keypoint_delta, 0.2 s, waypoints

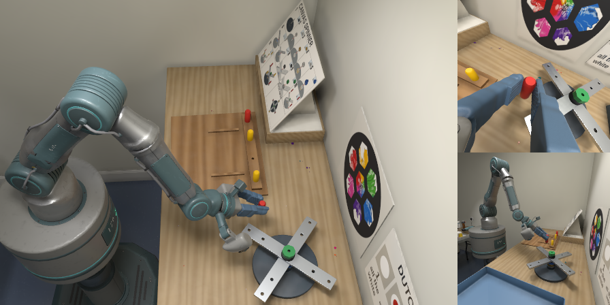R 102 1107 616, 77 59 24, 29 2 -96, 20. Base. Camera 1260, 0 80 60, 100 0 0

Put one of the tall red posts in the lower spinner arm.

R500494446514502459498501495 B500500500
